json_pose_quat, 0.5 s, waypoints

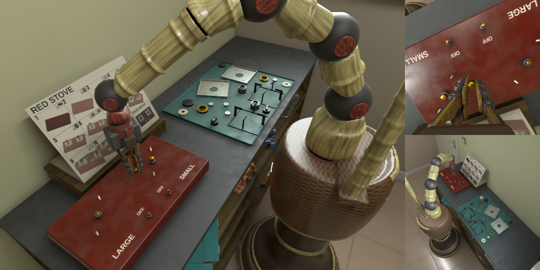R 631 293 157, -1 -1 -100, 57 82 -1, 13. Base. Camera 235 768 816, 24 -70 -67, -95 -31 -2
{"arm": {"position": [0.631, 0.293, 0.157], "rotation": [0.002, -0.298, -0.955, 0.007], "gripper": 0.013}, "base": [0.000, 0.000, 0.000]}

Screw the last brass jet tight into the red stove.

{"arm": {"position": [0.680, 0.412, 0.146], "rotation": [-0.001, 0.063, -0.998, 0.000], "gripper": 0.000}}
